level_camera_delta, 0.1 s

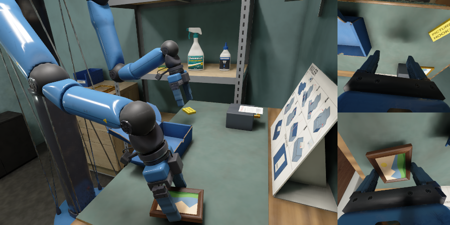R 0 387 376, 33 94 -7, 20 0 98, 89. L 56 306 850, 26 95 -16, 51 0 86, 74. Base. Camera 1320, -2 39 92, 100 5 0

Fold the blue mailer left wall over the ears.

R497466530501484500494 L500500500 B500500500
